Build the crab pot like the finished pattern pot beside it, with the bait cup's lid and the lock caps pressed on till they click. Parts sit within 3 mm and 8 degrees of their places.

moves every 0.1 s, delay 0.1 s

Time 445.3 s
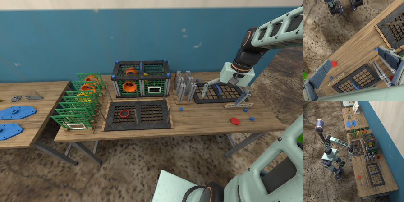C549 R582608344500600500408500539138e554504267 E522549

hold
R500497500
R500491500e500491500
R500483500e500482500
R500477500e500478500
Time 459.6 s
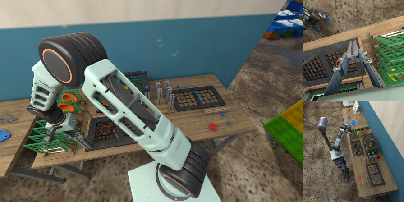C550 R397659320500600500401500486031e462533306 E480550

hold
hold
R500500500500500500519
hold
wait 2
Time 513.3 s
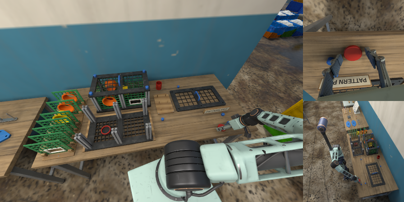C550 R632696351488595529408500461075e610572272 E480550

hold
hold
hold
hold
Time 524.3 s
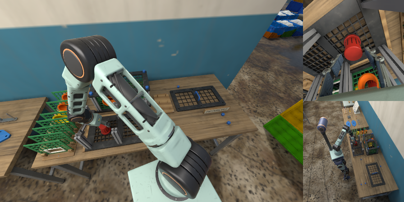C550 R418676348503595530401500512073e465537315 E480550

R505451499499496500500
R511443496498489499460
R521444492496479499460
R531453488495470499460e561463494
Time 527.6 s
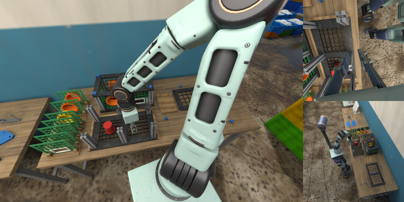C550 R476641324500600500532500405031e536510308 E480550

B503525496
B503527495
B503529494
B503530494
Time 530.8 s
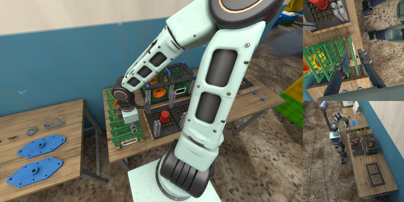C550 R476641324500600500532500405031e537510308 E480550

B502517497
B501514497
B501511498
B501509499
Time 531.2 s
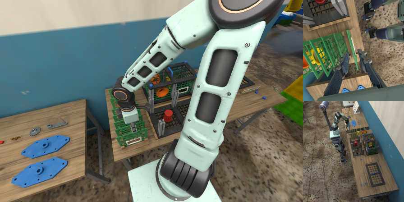C550 R476641324500600500532500405031e537510308 E480550

B501507499
B500504499
hold
hold
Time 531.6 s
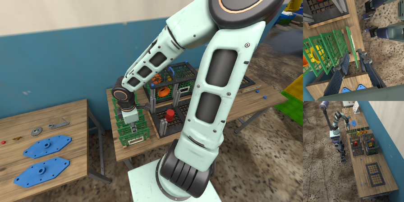C550 R476641324500600500532500405031e537510308 E480550

hold
hold
R498514501
R497528503500501500490
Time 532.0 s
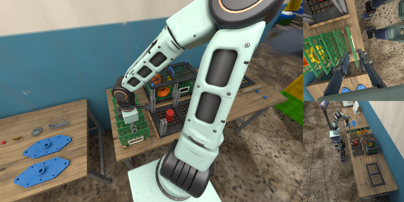C550 R476641324500600500532500405031e537510308 E480550

R496535503
R498535501
R500527500
R500517500
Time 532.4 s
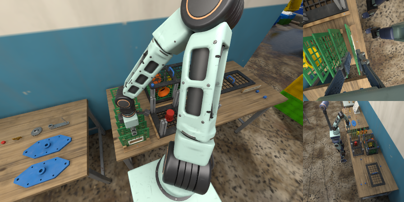C550 R475656325500600500531500405020e528515320 E480550

R500507500
hold
hold
R500500500500500500480
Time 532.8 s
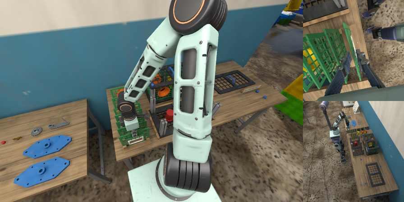C550 R475660325500600500531500405021e524517323 E480550

R500500500
hold
hold
hold
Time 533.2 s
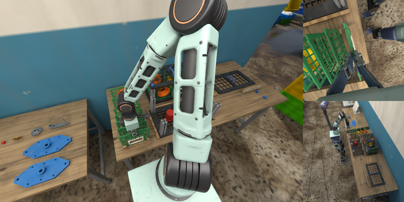C550 R475660325500600500531500405005e524517323 E480550

hold
hold
hold
R500487500e510494492
R500472500e520487481
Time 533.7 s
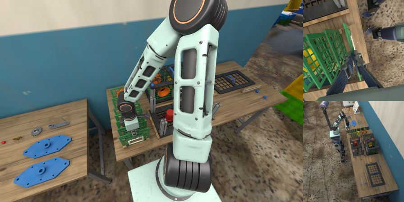C550 R475660325500600500531500405004e524517323 E480550

R501457501e527481469
R503447503
R506447507e522478450
R509451510e511479447
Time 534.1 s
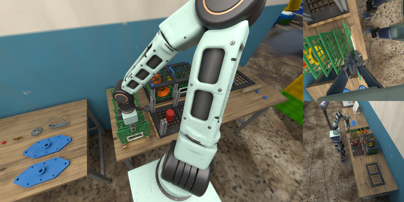C550 R475643326500600501531501405004e534510309 E480550

R512454515e515488460
R517455522e527498477
R525459530
R531465537
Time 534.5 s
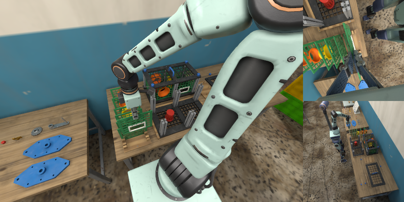C550 R481622333500600500531500405004e543504292 E480550

R535473542
R537483545
R538490547
R540495549
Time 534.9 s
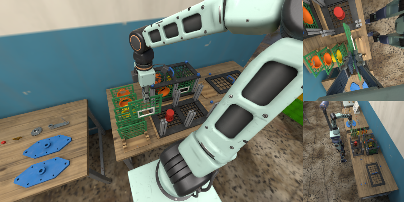C550 R495610350499600499531500405004e555509293 E480550

R540499548
R540500549
R540499547
R542499545
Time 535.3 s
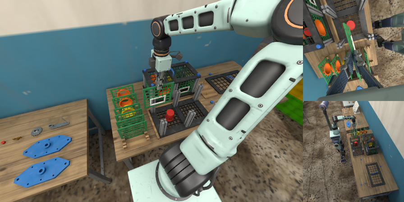C550 R513608370499600499531500405004e562515301 E480550

R546499541
R551499534e518518510
R556499522e520515501
R560498508e520509490
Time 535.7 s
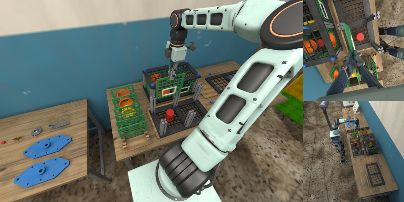C550 R533608387499600500531500405004e569523308 E480550

R559497495e520503480
R556498483e519499472
R553499474e517497466
R552498469e515497464
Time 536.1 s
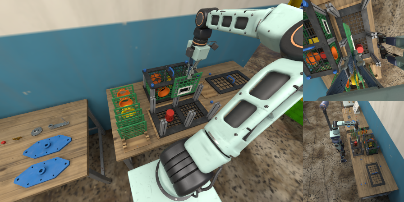C550 R559607386499600501531501405004e577526300 E480550

R551498468e513498464
R550498468e511500466
R542499473e509501472
R532499479
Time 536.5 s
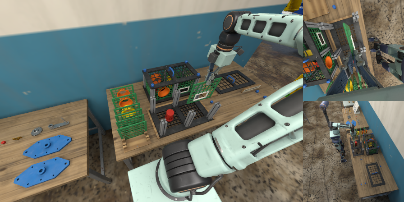C550 R581606372500600501531501405004e583525284 E480550

R520499487
hold
R502500499
hold
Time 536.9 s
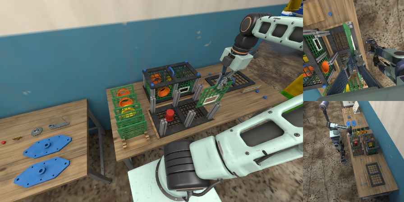C550 R591606365500600501531501405004e585525278 E480550

hold
R499507501
R499514501499500500500
R499519501
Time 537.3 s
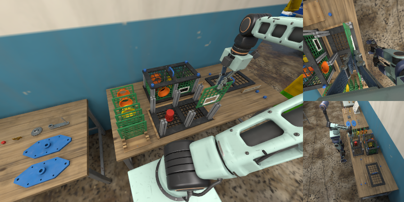C550 R591607365500600500531500405004e585525278 E480550

R499521501
R500519500
R500514500
R500508499
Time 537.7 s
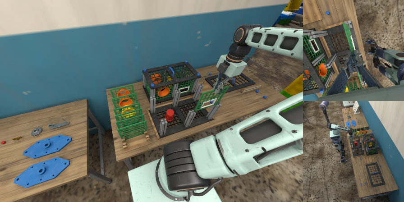C550 R591616366500600499531499405004e587528280 E480550

R500502500
hold
hold
R500513500
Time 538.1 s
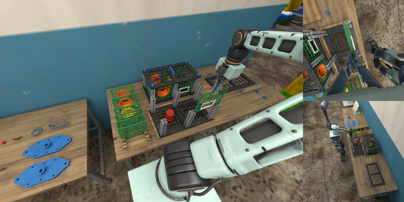C550 R591618366500600499531499405004e588528280 E480550

R500529500e509511504
R500542500e513517506
R500550499e513519508
R500554499501500499500e513520510
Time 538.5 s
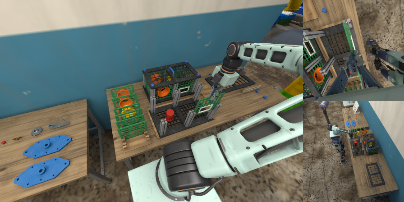C550 R591632366500600499531499405004e591533282 E480550

R499552499
R499544499501500500500
R500535500
R500523500
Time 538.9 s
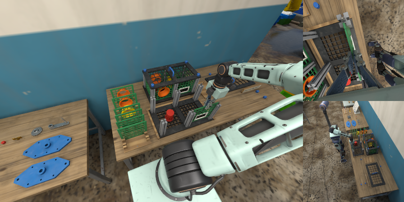C550 R590653365500600500531500405004e596542287 E480550

R499513500
R500506499
hold
hold
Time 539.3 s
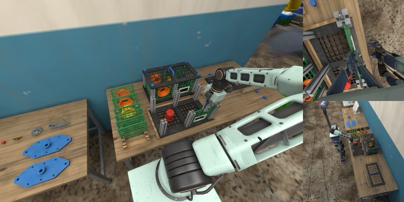C550 R590658366500600501531501405004e598545289 E480550

R500500501
hold
R500500500
hold
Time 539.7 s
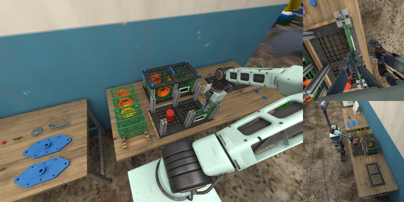C550 R590658366500600500531500405004e597545289 E480550

R500500500
hold
hold
hold
hold
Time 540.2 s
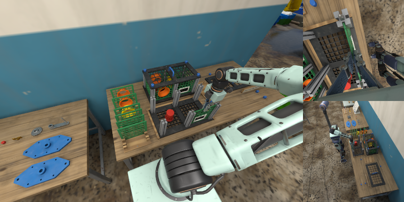C550 R590658366500600500531500405004e597545289 E480550

R500500500500500500524
hold
hold
hold
hold
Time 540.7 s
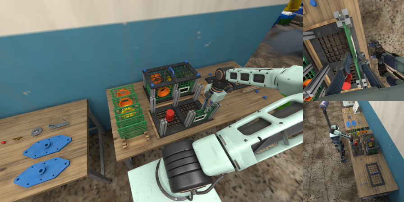C550 R590658366500600500531500405026e597545289 E480550

hold
R500493500
R500482499
R498466498
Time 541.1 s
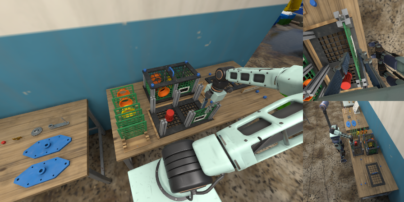C550 R590657366500600500531500405030e597544289 E480550

R494453498e489477486
R484450496e485475485
R468456492e481472487
R454471488e480474492
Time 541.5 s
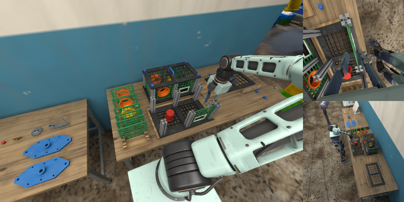C550 R587639364501600501531501405030e592534283 E480550

R446490487e481479498
R443503486e482484504
R441509485e483486509
R440511485e483488513
